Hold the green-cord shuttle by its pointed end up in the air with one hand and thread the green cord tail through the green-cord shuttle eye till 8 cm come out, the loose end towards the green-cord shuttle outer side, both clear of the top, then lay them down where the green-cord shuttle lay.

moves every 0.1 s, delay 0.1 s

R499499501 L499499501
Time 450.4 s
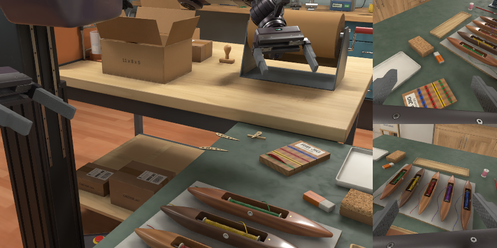C523 R456558382588537471478480405110e386464376 L566561468514550415401504486110e510527587

R499497501 L499498501
R499493501e500493500 L499493501e501494499
R499486501e500488499 L499486501e500486499
R499480501e500481499 L499479501e500480499
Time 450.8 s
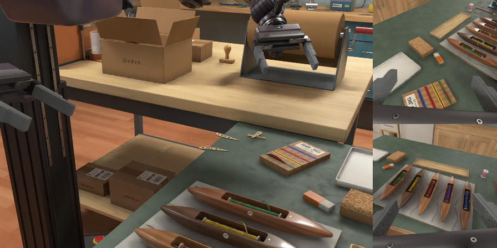C523 R456555382588538472478480405110e386462377 L566559468514550415401504486110e510526587

R499475501e500476501 L499475501e501478499
R499473501e500472503 L499473501e502477499
R500476501e500476502 L499476501e501479499
R500477501e500478501 L499478501e501480499
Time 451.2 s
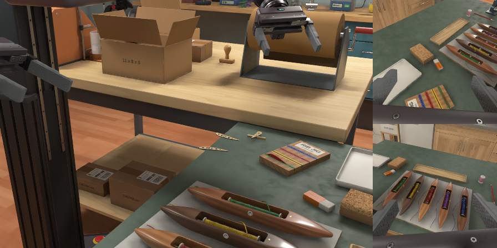C523 R456544382588538472478480405110e386451377 L566548468514550415401504486110e510517587

R499478501e500479500 L499478500e501480499
R499479501e500481500 L499479501e501480499
R499481500e500482499 L499480501e501481499
R499480500e500481500 L499479501e501480499
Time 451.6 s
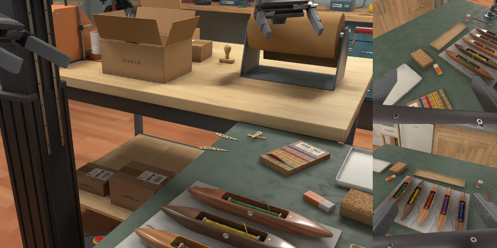C523 R456535382588538472478480405110e386442377 L566539468514550415401504486110e510507588

R499479501e500480500 L499479501e501480499
R499479501e500481500 L499480501e501481499
R499480501e500481500 L500481501e501481499
R499483501e499485498 L500483501e500482498
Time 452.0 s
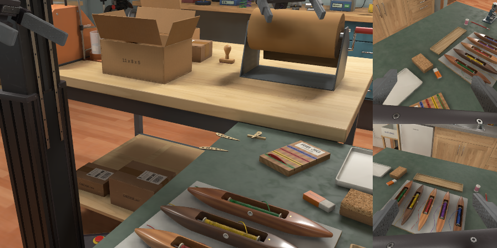C523 R456526382588538471478480405110e387433377 L566530468514550415401504486110e510498588

R499489501e499492496 L499488501e499485498
hold
hold
hold
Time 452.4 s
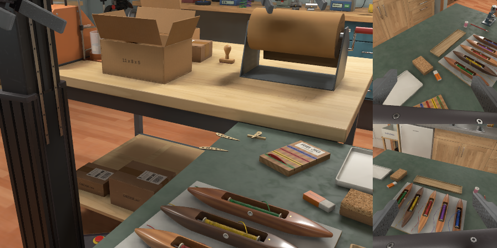C523 R456523382588537472478480405110e386429376 L566527468514550415401504486110e510492587

hold
hold
R506507505501501501460 L497500501499499503500
R513516508502502501460 L495502500498497506500
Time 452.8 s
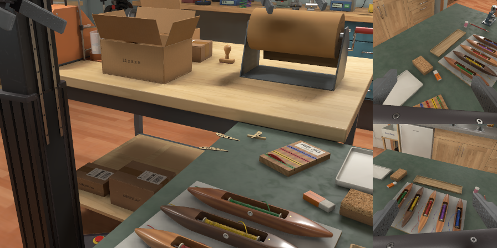C523 R456523382588538471477480405110e386429376 L566526468514550415401504486110e510492587

R521524510503504502460 L493503500498496509500
R526531512504505503460 L492504500498495512500
R529536515504505503464 L491505500497493514500
R531538516504505503500 L490505500496493514500
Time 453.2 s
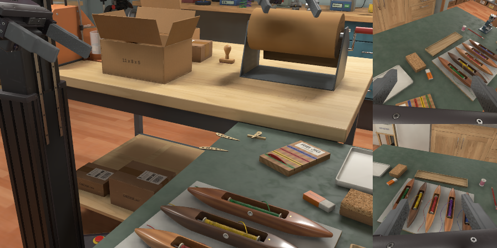C523 R467535387585542468472485405070e387444371 L563529468512550414403487479110e509494588

R531538517505505504500 L490505500496493514500
R531538517505505504500 L490505500497493515500
R531537516504505503500 L490505500497493515500
R531537516504505503500 L490506500496493515500
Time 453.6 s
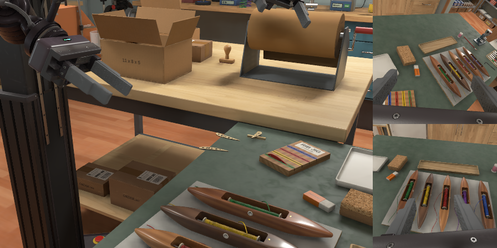C523 R481553393580548465466490407056e396470368 L559531468511548413411465469110e506496588

R531538516505505504500 L490506500496494514500
R530538517505505504500 L490505500497494514500
R530537517505505504500e531535513 L490505500497493515500
R531537516505506503500 L490505500497493515500
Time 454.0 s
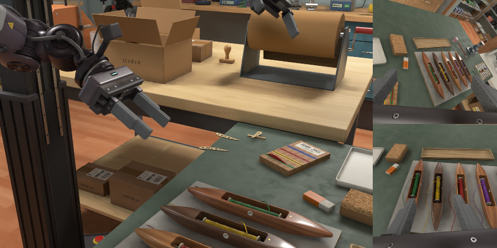C523 R495570400575555463459494409056e408490372 L555534467509546412425445463110e503499589

R530537515505505503500 L490505500497494514500
R528536515505505504500 L491505500498495513500
R524531514504504503500 L492504499498496512500
R520525512503503502500 L493503499498496510500
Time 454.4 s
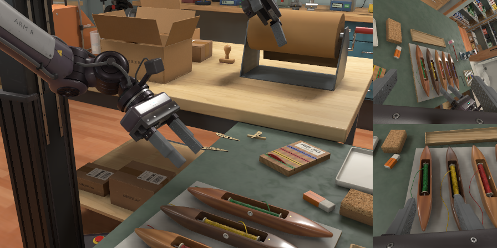C523 R509587407569561461452498413056e420504379 L551537467508545411443429460110e500501589

R514518508503502502500 L494503500499497507500
R509512506502502502500 L495501500499498505500
R504506503 L497500500
hold
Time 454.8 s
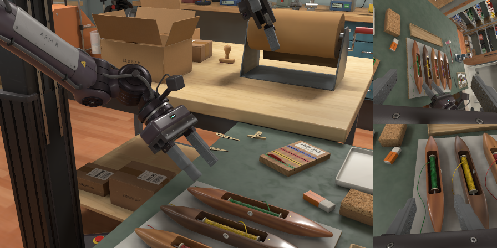C523 R516594410566564460449500414056e425510385 L549538467507543410452422459110e498502589

hold
hold
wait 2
R498499500 L498498501
hold
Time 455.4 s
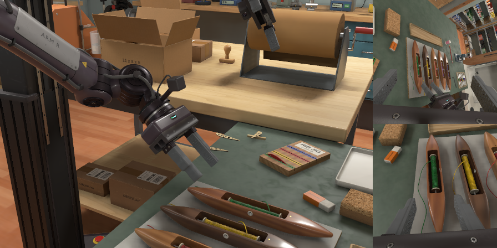C523 R516594410566564460449500414056e426510385 L549538467507543410452422459110e498502589

L498499500
R499499500
hold
R500500500
R503507498
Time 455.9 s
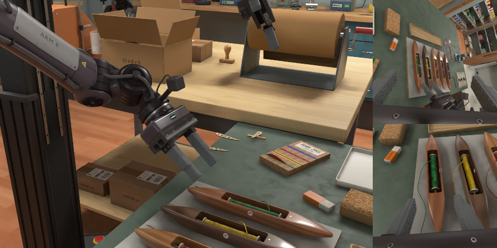C523 R515594410566564461449500414056e426510385 L549538467507543410452422459110e498502589

R505514496
R507518496
R508519495
R507517496
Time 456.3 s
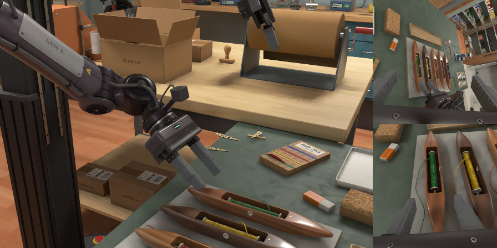C523 R518600408566564460449500414056e427512388 L549538467507543410452422459110e498502589

R505514496
R503510497
R502507498500499500500
hold
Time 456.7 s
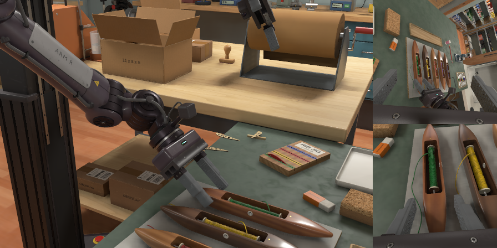C523 R521607406566564460449500414056e429515391 L549538467507543410452422459110e498502589

hold
hold
R499500500500500500460
R499500500500500500460
R499499500500500500460
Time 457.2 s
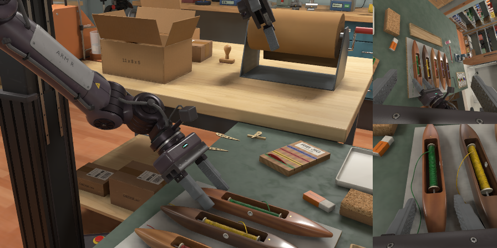C523 R521608406566564461449500414056e430515391 L549538467507543410452422459110e498502589

R499499500
R499499500500500500460
R499500500500500500490
R499500500500500500490
R499500500500500500490
hold
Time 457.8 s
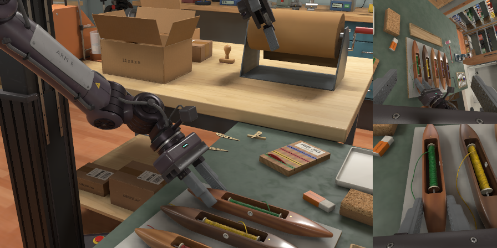C523 R521608406566564461449500414034e430515391 L549538467507543410452422459110e498502589

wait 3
R499491500 L497501500500498503460
R499480501 L494502500499497507460
R500468500 L491503500498496511460
R500460500500499499500 L490505499498495514500
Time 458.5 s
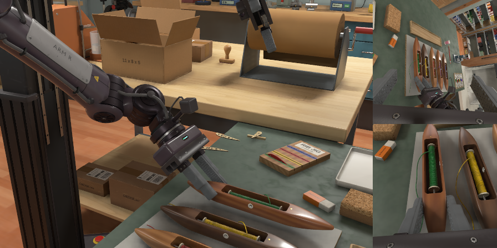C523 R521602407566565461449500414034e429513389 L548538467506543410459419458106e498503589

R503453502499494499500 L490506499498494515460
R505450505497489500500 L490505499498494516466
R507452507496486501500 L489506499498494517500
R509457509496484500500 L489506500498494517500
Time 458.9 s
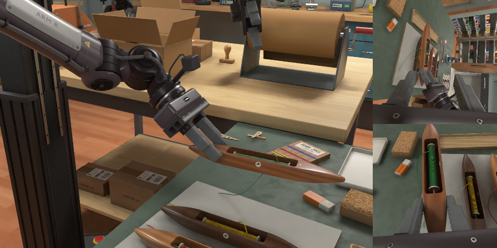C523 R523582408569564467460497409034e425504380 L544541466504542409484410458051e495505589

R511460508496482500500 L489506500498494516500
R512461506495482500500 L489506499497494516500
R514463504495482500500 L489506499498494517500
R516465502496482499500 L489506500498494517500
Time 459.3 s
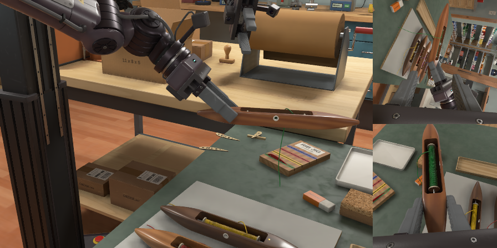C523 R528564411576563483486490402034e421493372 L539544466502539408512408461051e491508588

R518467498496483499500 L489506500498494516500
R519468496496483499500 L489507499498494517500
R520469495496482499500 L490506499499494517500
R520470495496482498500 L489506500499495517500
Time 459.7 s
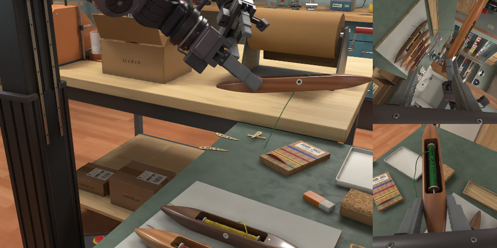C523 R536550410579562500513484402034e420484368 L535547465501537407539414466051e487510588

R519471495496483498500 L489506500498495517500
R516473496496483498500 L489507500498495517500
R509476500496483498500 L489506500499495517500
R502480503496483497500 L489506500499495517500
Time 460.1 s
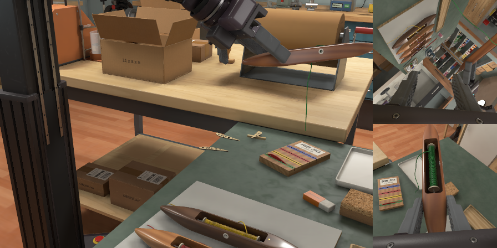C523 R544538408578560517538477410034e422478366 L531550465498535406562427472051e483513587

R493485506496482497500 L489506500499495516500
R486488509497482497500 L489506500499495517500
R478492514498483496500 L489506500499495517500e490508493
R473496516497483496500 L490506500499495517500
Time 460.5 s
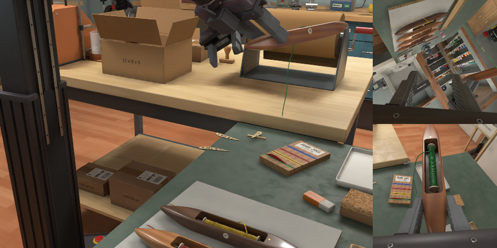C523 R541532411573559535560470425034e420474364 L526553465497533406581446478051e479515586

R471498517497484496500 L489506499499495517500
R471499516498485497500 L490506500499496517500
R474500514499486498500 L490506500499496517500
R477499513499488498500 L491505500499496516500
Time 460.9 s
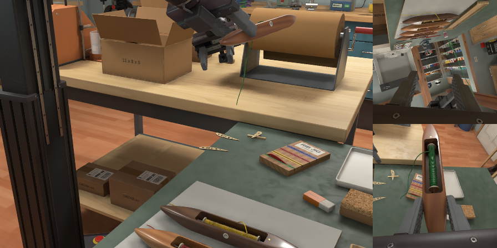C523 R528532418566557550574464443034e413470364 L522556464495531405594469485051e475518584

R480499511498490497500 L491505500499496515500
R482499510498491498500 L491505500500497513500
R485499509499492499500 L492504500500497511500
R488499507500494498500 L495503501500498509500
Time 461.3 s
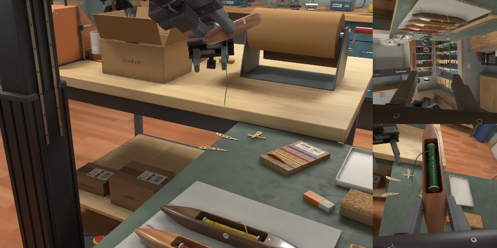C523 R520532422559557558581461456034e409468364 L518559464494529405599490491051e471519582

R490499505500495499500 L496502501500498507500
R493499504500497499500 L497501501499499504500
R496499503500498499500 L498500501499500502500
R498500502
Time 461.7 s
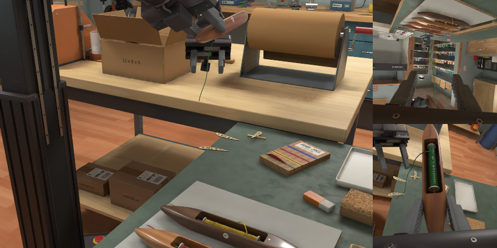C523 R516532424556556561583459461034e407467364 L517560464493528404600500493051e470520581

hold
hold
hold
hold
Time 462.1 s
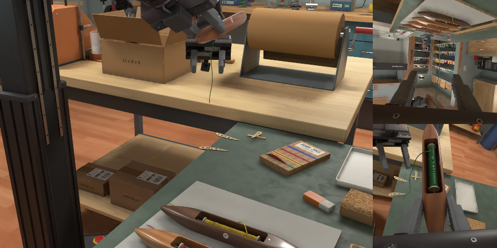C523 R516532424556556561583459462034e407467364 L517560464493528404600500493051e470520581

R499499502
L499500502
R499499502
hold
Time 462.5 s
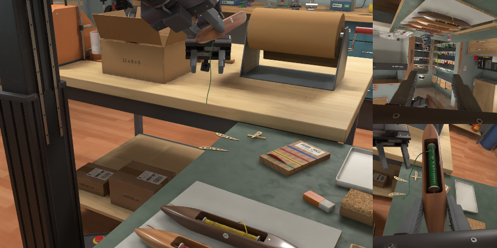C523 R516532424556556561583459462034e407467364 L517560464493528404600500493051e470520581

hold
hold
hold
hold
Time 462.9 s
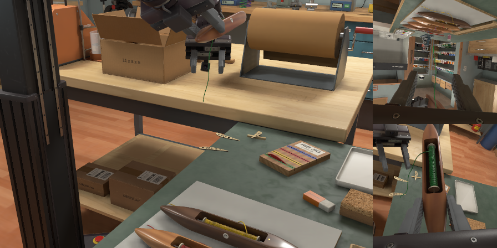C523 R516532424556556561583459462034e407467364 L517560464493528404600500493051e470520581

hold
hold
hold
hold
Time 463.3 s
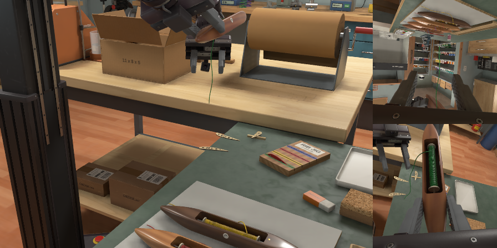C523 R516532424556556561583459462034e407467364 L517560464493528404600500493051e470520581

hold
hold
hold
L499499501
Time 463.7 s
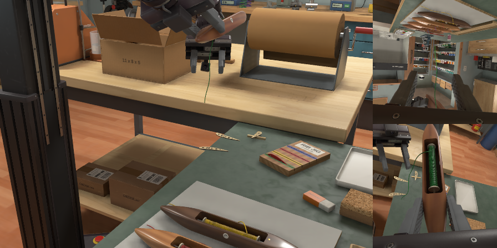C523 R516532424556556561583459462034e407467364 L517560464493528404600500493051e470520581

hold
hold
hold
hold
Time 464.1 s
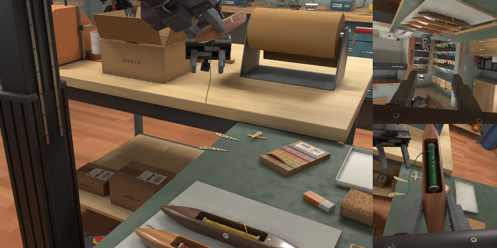C523 R516532424556556561583459462034e407467364 L517560464493528404600500493051e470520581

L500500491500500501480
L500500480500499503500
L500501471500499504500
L500501468501500504500
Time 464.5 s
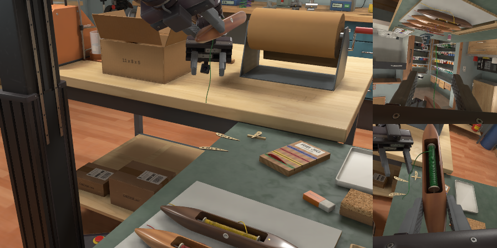C523 R516532424556556561583459462034e407467364 L517560458493528404600503494051e471522578

L499500471501500503500
L499500476
L499499483500499501500
L498499490
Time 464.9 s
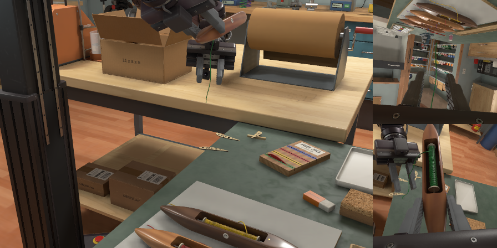C523 R516532424556556561583459462034e407467364 L517560445492528404600507494031e474526568

L498499496500500500500
hold
hold
L500500501500500500469
hold
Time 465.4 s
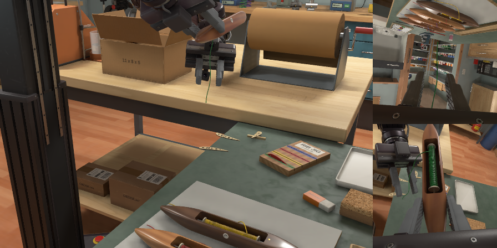C523 R516532424556556561583459462034e407467364 L517560443492528404600507494031e474527566

L499499501
hold
L499499502
hold
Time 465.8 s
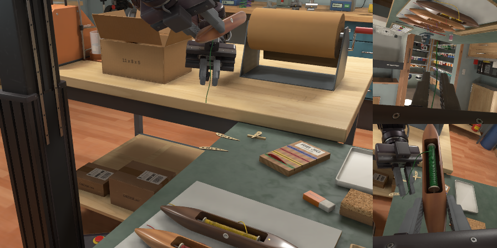C523 R516532424556556561583459462034e407467364 L517560443492528404600507494007e474527566

hold
hold
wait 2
R499499502500500501500 L503498511500501496500
L506495523500502492500
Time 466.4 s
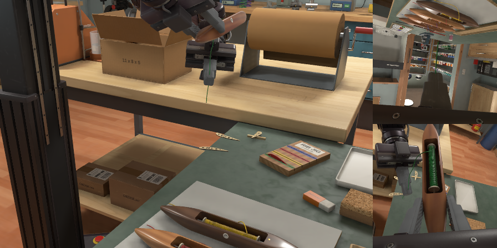C523 R516532424556556561583459462034e407467364 L517560443492528404600507494000e474527566

R500500503501500502500 L508489533501503489500
R499501503501499503500 L508483538503504487500
R499502502501499504500 L505477537504506486500
R499503502501499505500 L500473533505507486500
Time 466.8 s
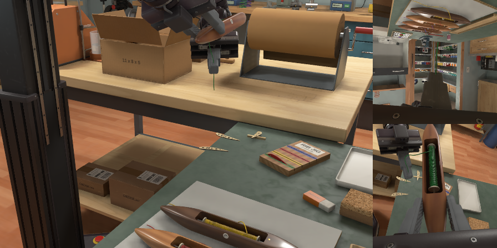C523 R516532425553557562585462462034e409468364 L520556456493532406599492490000e476522577

R498503503502499507500 L497472527506508488500
R498504503502499508500e514502499 L496473521506509489500e514484516
R499505503502498508500 L496474516506510490500e517487510
R499506503502498508500 L496475512506511492500
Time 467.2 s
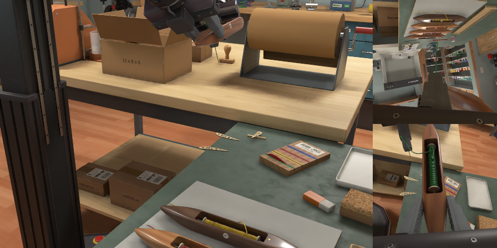C523 R516534426546561564588472463034e413469364 L520544468489542410594474476000e480513588

R498506503502498510500 L496477508505511493500
R498506503502498510500 L496479505505511493500
R498507504503497510500 L497482503505511494500
R498507504503497511500 L498484500505512495500
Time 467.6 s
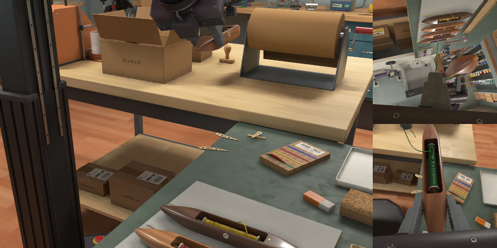C523 R516537426535565568593486465034e419471364 L519534472480551417585466459000e489508589

R498507503503498511500 L499486498505512495500e533490486
R498508504503498512500 L500488495504512495500e534486486
R498508504503497512500 L501491493503512495500e533485483
R498507504502497511500 L502493491503513496500e532486480
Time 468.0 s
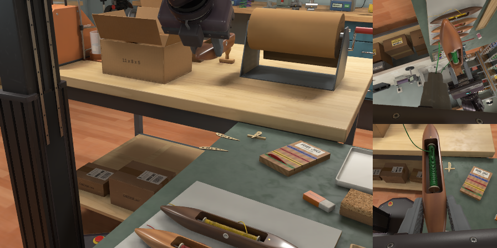C523 R515541428521566572595505468034e428474365 L519528470470559425573464442000e503504584

R498507504502498510500 L502496489502513496500e530487478
R498507503502498510500 L501498487501513495500e527487477
R498507503502498510500 L499501484501513494500e524488475
R498506503502498509500 L498503482500513494500e523488473
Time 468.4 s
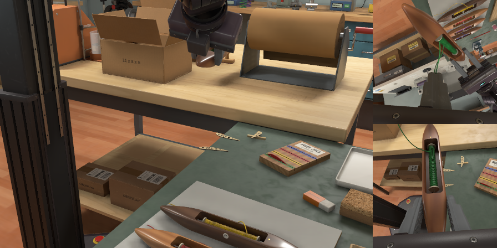C523 R515545429507566575594522473034e438475367 L520526465460564434558461428000e515497576

R498506503502498508500 L496507479499513493500e521487473
R498505503502498508500 L494511476499512493500e520485473
R498504503502498507500 L491514474499511494500e518486473
R499504503502499506500 L488516475498509494500e514489474
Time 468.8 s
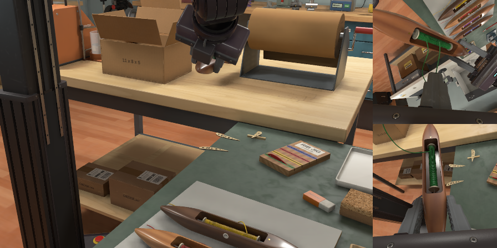C523 R515548430495564577591535476034e446476370 L519530455454568442538456419000e524492564

R499503502501499505500 L487516478498507496500e508496476
R498502502501499503500e513496505 L488515482499505497500
R498501502501500502500e509495503 L490511487499503498500
R498500502500500501500e508496502 L492507491499502499500
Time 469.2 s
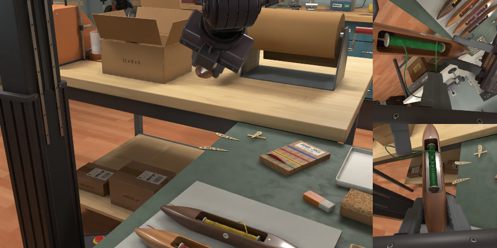C523 R515550431489562578588542479034e452476372 L514537445452570446525452416000e528490554

L496504497
hold
hold
hold
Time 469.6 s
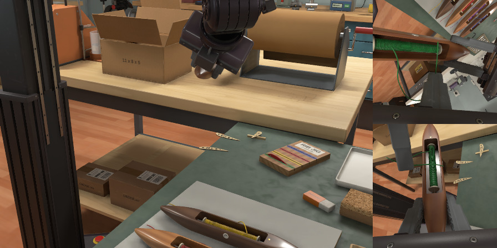C523 R514550431489562578588543479034e452475372 L512539442452570447523452416000e528491552

hold
L496501507501499502500
L494502512502499503500
L494503513502500503500
